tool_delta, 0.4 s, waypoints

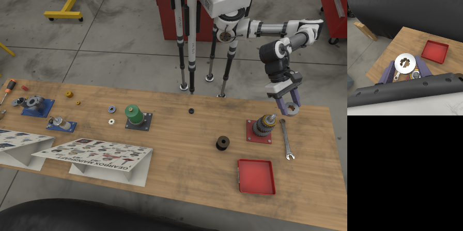R 378 635 305, 40 64 -66, -86 1 -51, 52. Base. Camera 1715, -9 90 42, 99 10 0

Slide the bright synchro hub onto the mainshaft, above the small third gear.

R463522502503499497490 B500500500
